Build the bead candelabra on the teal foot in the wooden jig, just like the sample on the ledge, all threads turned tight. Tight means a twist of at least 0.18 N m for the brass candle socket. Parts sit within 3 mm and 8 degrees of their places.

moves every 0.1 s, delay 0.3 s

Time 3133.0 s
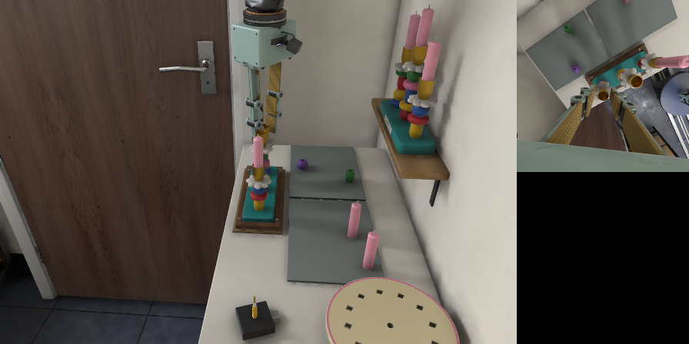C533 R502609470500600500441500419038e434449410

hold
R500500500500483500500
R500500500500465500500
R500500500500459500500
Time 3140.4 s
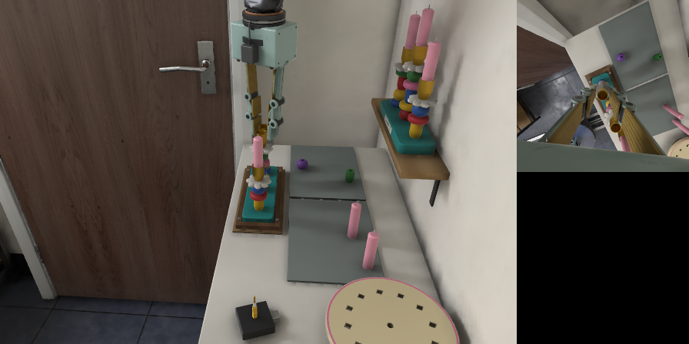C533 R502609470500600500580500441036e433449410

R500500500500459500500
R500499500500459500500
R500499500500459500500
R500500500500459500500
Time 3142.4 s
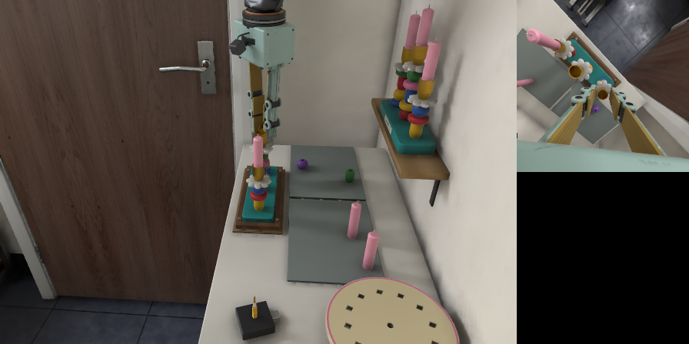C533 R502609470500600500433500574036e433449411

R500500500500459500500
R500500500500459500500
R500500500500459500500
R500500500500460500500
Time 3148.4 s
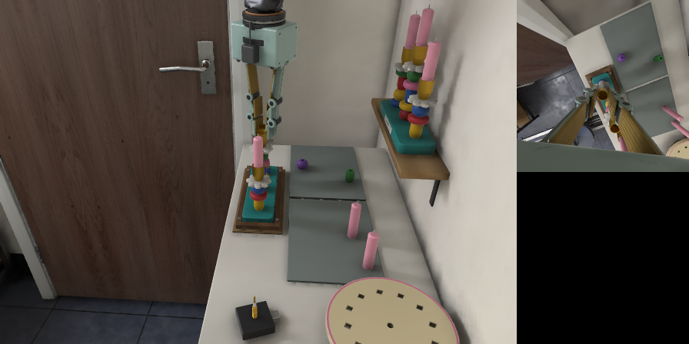C533 R502609470500600500581500441030e433449411

hold
hold
R500500500500483500500
R500500500500466500500
R500500500500459500500
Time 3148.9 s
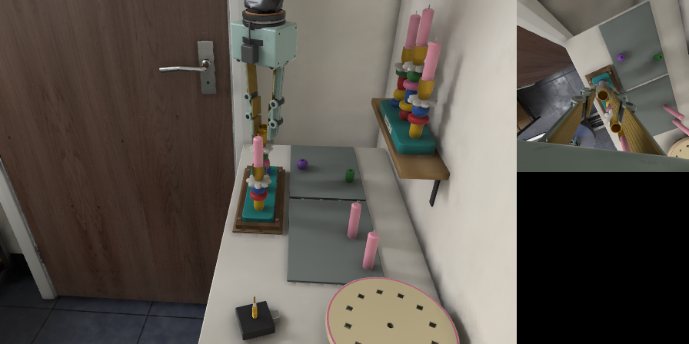C533 R502609470500600500581500441036e433449411

R500500500500459500500
R500500500500459500500
R500500500500459500500
R500500500500459500500
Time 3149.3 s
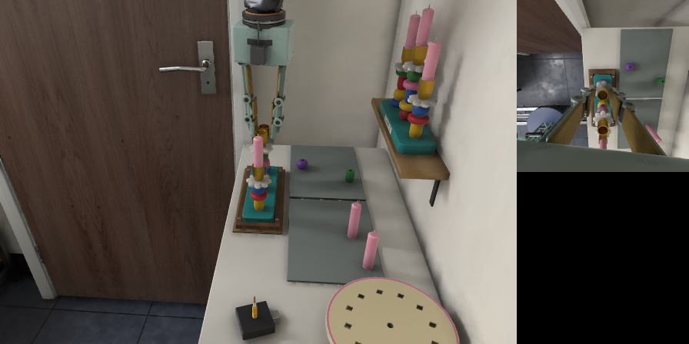C533 R502609470500600500600500492036e433449411

R500500500500459500500
R500500499500459500500
R500500499500460500500
R500500500500460500500
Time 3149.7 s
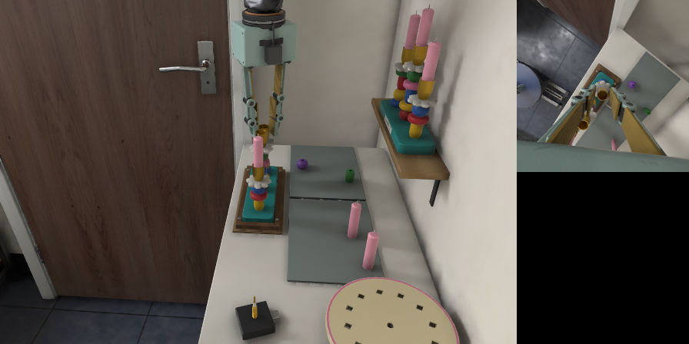C533 R502609470500600500586500552036e433449411

R500500501500459500500
R500500500500459500500
R500500500500459500500
R500500500500460500500
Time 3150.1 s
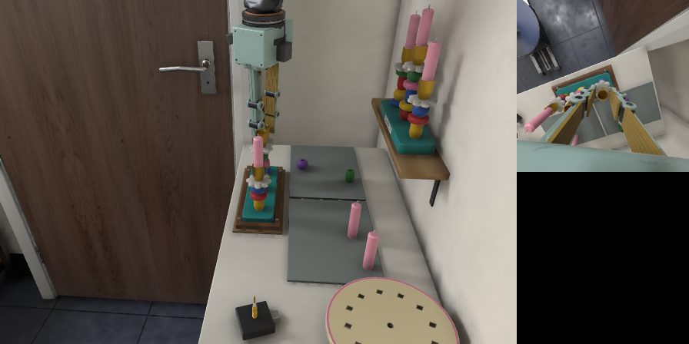C533 R502609470500600500540500592036e433449411

R500500500500460500500
R500500500500459500500
R500500500500459500500
R500500500499459500500
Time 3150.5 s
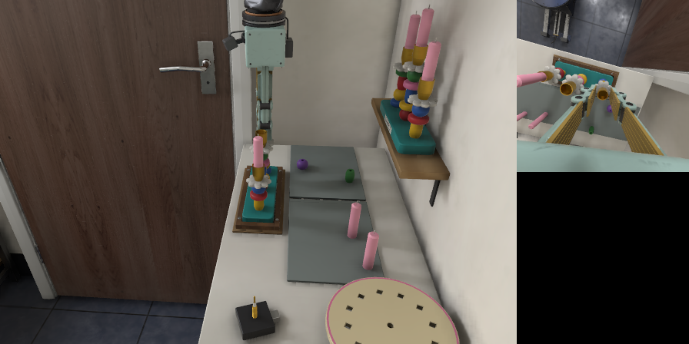C533 R502609470500600500480500598036e433449410

R500500500499459500500
R500500500500460500500
R500500500500460500500
R500500500500459500500
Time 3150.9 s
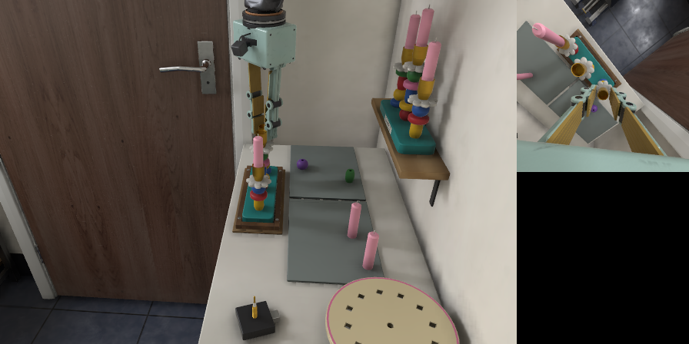C533 R502609470500600500422500562036e433449411

R500500500500459500500
R500500499500459500500
R500500500500459500500
R500500500500460500500
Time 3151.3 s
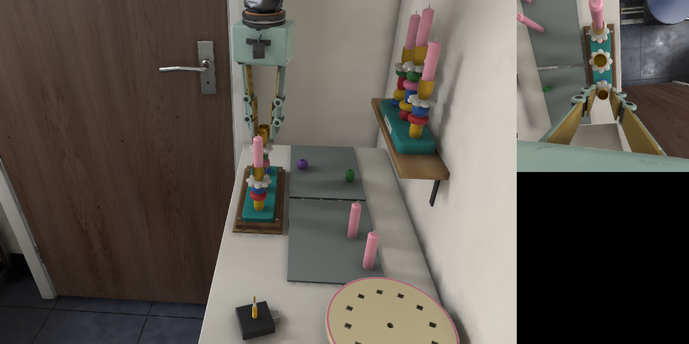C533 R502609470500600500401500514036e433449411

R500500500500460500500
R500500500500459500500
R500500500500459500500
R500500500500460500500
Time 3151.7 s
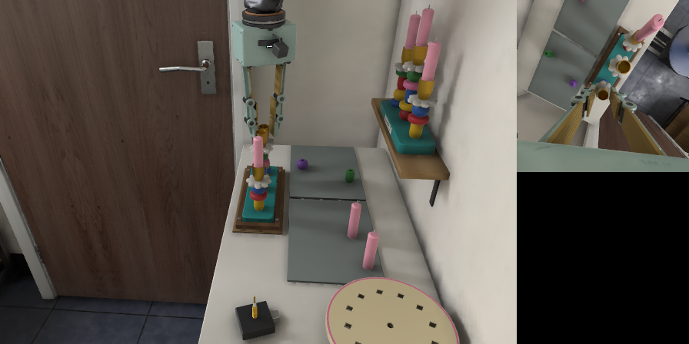C533 R502609470500600500415500447036e433449411

R500500500500459500500
R500500500500459500500
R500500500500459500500
R500500500500460500500
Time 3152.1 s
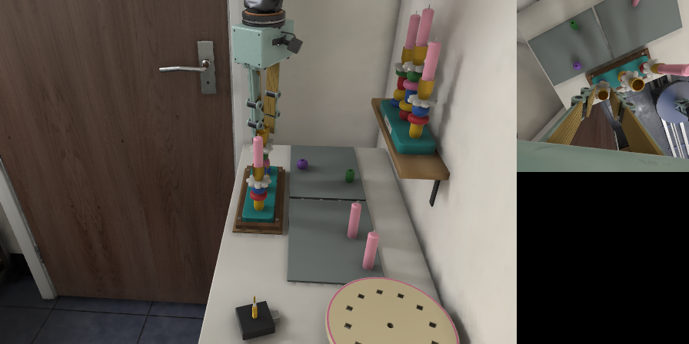C533 R502609470500600500454500411036e433449411

R500500500500460500500
R500500500500459500500
R500500500500464500464
R500500500500479500500
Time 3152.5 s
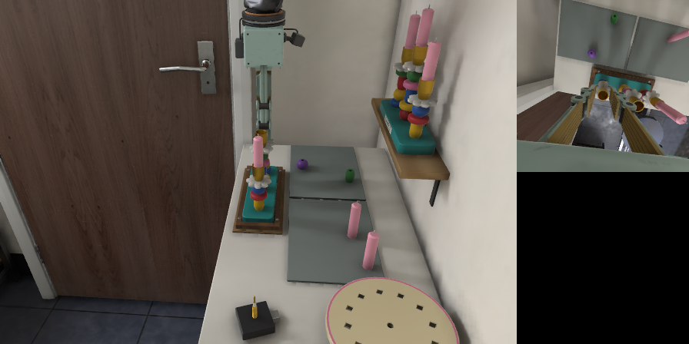C533 R502609470500600500514500401036e433449411

R500500500500497500500
R500500500500519500500
R500500500500535500500
R500500500500541500500
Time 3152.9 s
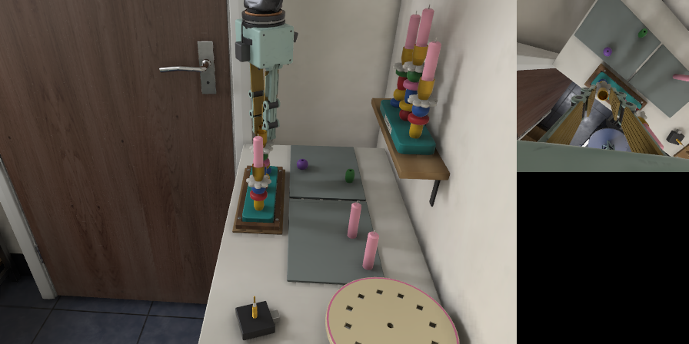C533 R502609470500600500545500411026e433449411

R500500500500541500500
R500500500500541500500
R500500500500541500500
R500500500500540500500
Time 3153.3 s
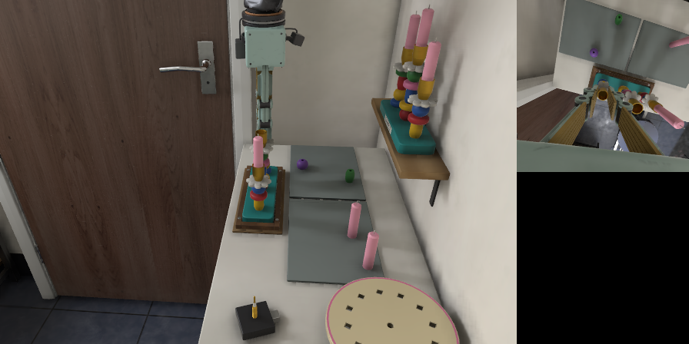C533 R502609470500600500482500402025e433449411

R500500500500540500500
R500500500500541500500
R500500500500541500500
R500500500500541500500
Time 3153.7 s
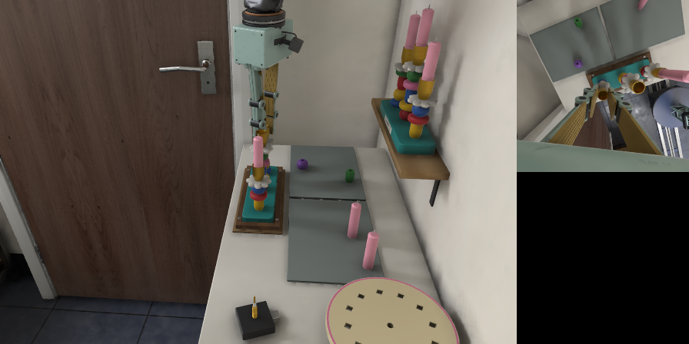C533 R502609470500600500435500424025e433449411

R500500500500541500500
R500500501500541500500
R500500501500541500500
R500500500500540500500
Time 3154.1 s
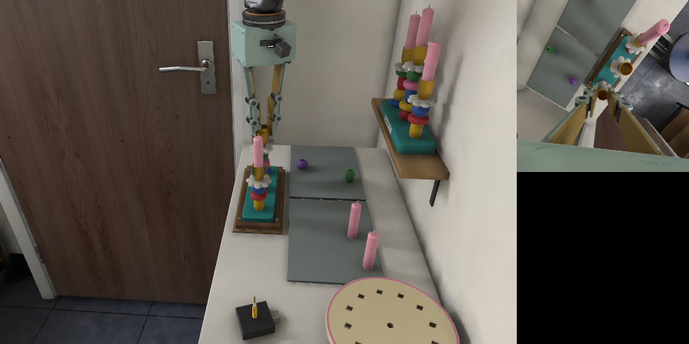C533 R502609470500600500403500476025e433449411

R500500500500540500500
R500500500500541500500
R500500501500541499500
R500500501500541499500
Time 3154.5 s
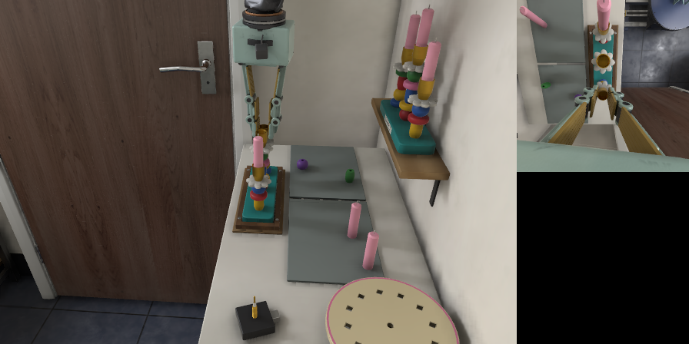C533 R502609470500600500407500536025e433449411

R501500500500541500500
R501500500500541500500
R500500500500541499500
R500500501500540499500
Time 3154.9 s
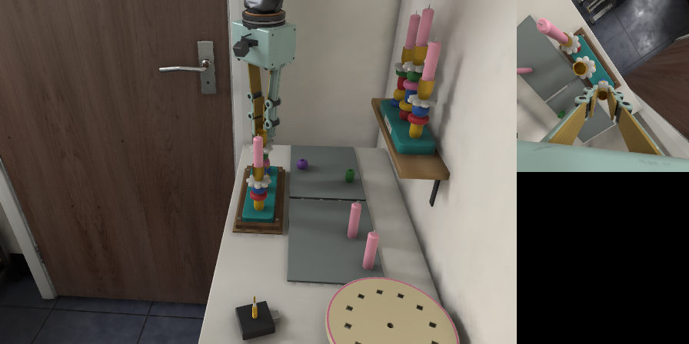C533 R502609470500600500445500584025e434449411

R501500500500540500500
R501500500500541500500
R500500500500541500500
R500500500500540500500
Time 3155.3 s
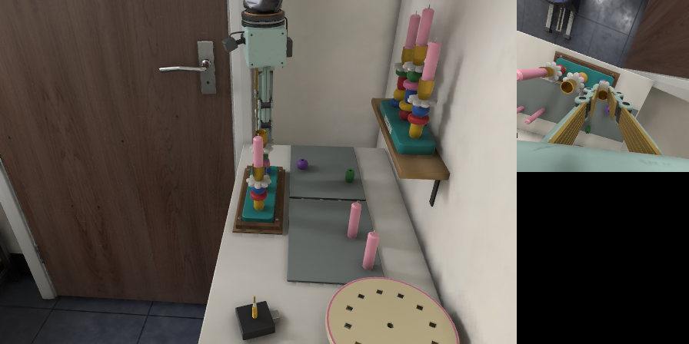C533 R502609470500600500503500600025e433449411

R501500500500540500500
R501500500500541500500
R500500500500541500500
R500500500500541500500
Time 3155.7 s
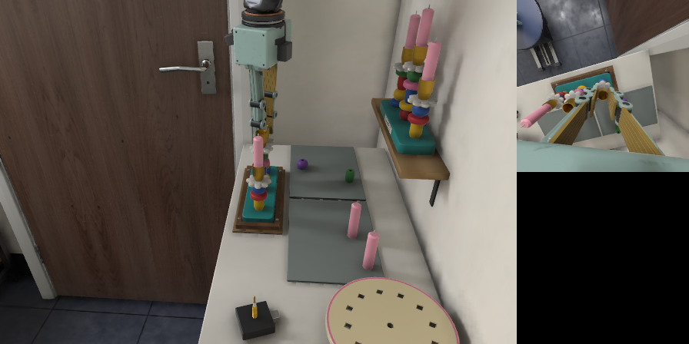C533 R502610470500600500560500580025e433449411

R500500500500541500500
R501500500500541500500
R500500500500541500500
R500500500500541500500
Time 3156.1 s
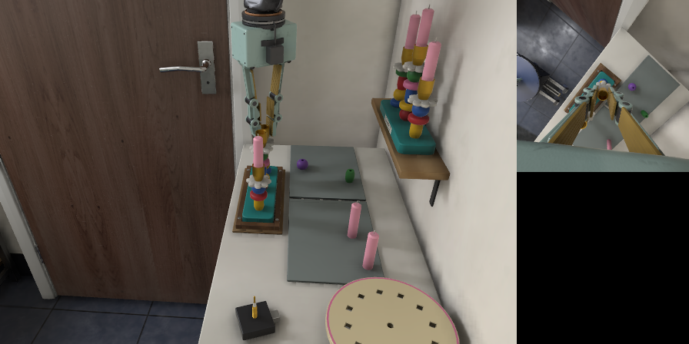C533 R502610470500600500595500530025e433449411

R500500500500540500500
R500500500500541500500
R500500500500534500511
R500500500500518500500
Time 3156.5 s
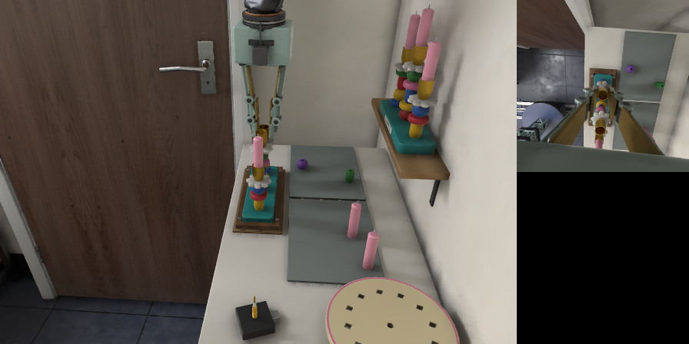C533 R502610470500600500595500470025e433449411

R500500500500506499500
hold
hold
hold
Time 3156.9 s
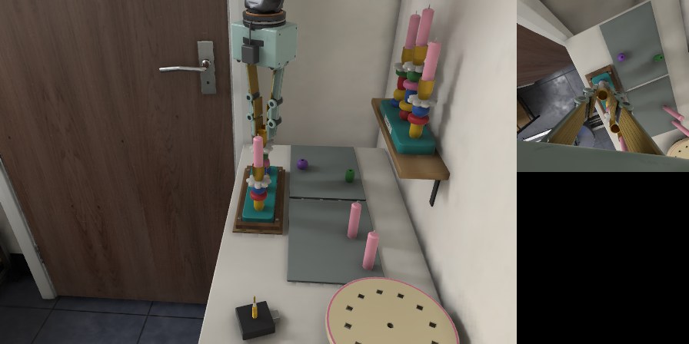C533 R502610470500600500581500441036e433449411

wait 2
R500500500500482501500
R500500500500465501500
R500500500500459500500
R500500500500460500500
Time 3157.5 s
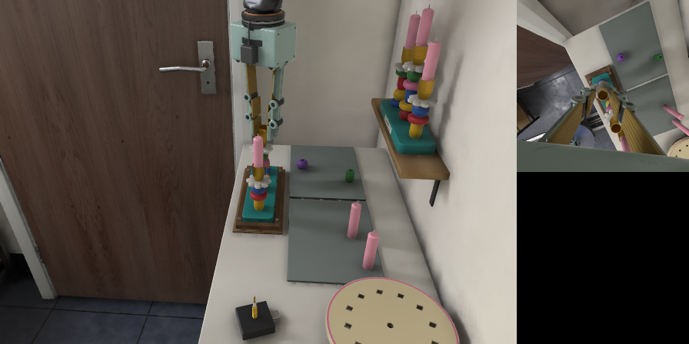C533 R502610470500600500586500449036e433449411

R500500500500459500500
R500500500500459500500
R500500500500459500500
R500500500500460500500
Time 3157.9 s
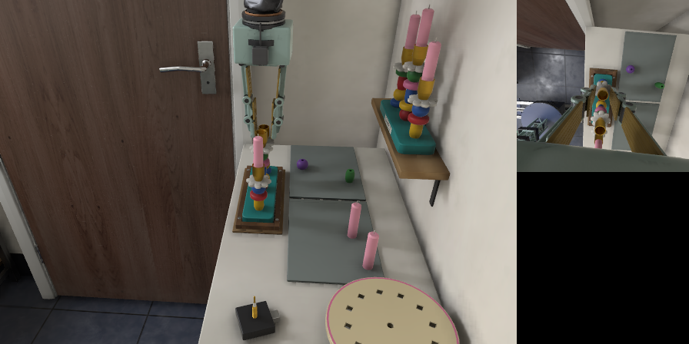C533 R502610470500600500600500500036e433449411

R500500500500460500500
R500499500500459500500
R500500500500459500500
R500500500500459500500
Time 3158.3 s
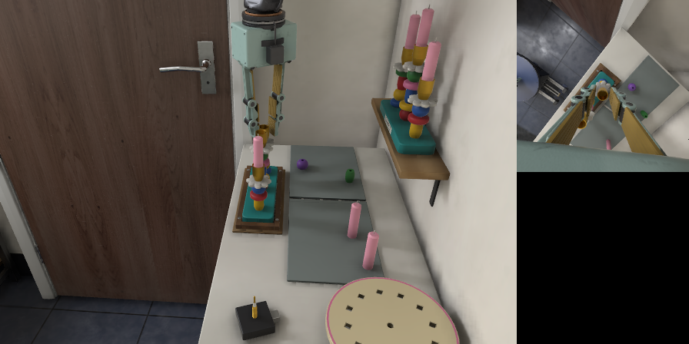C533 R502610470500600500581500558036e433449411

R500500500500459500500
R500500500500459500500
R500500500500460500500
R500500500500460500500
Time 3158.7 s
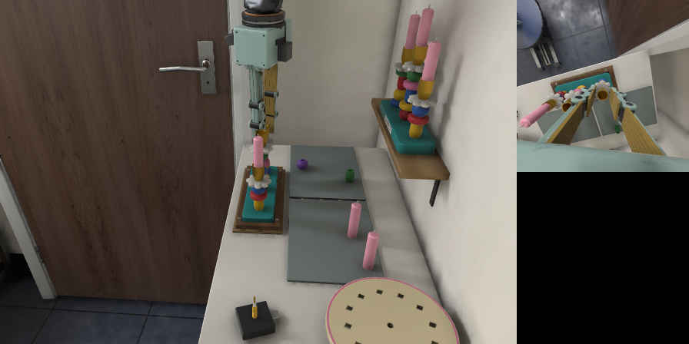C533 R502609470500600500532500595036e433449411

R500500500500459500500
R500500500499459500500
R500500500499460500500
R500500500500459500500
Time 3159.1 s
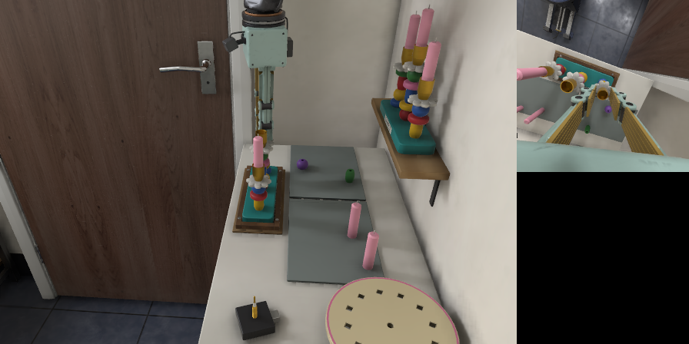C533 R502609470500600500472500596036e433449411

R500500500500459500500
R500500500500460500500
R500500500500460500500
R500500499500459500500
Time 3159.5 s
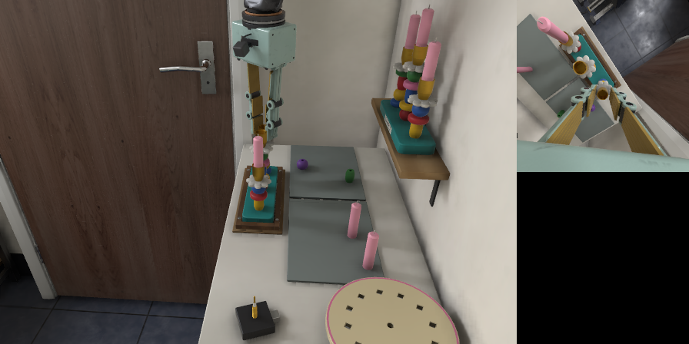C533 R502610470500600500421500562036e433449411

R500500500500459500500
R500500500500459500500
R500500500500459500500
R500500500500459500500
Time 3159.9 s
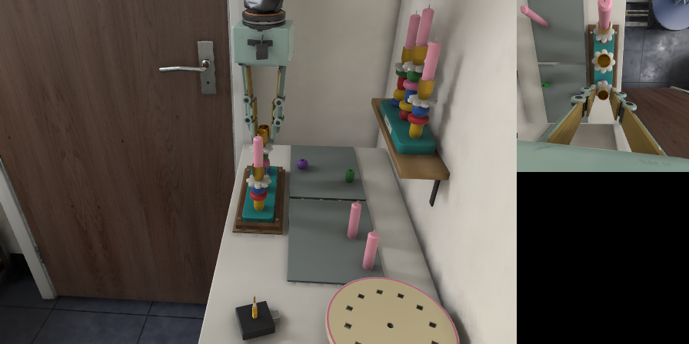C533 R502609470500600500400500505036e433449411

R500500500500460500500
R500500500500460500500
R500500500500459500500
R500500500500459500500
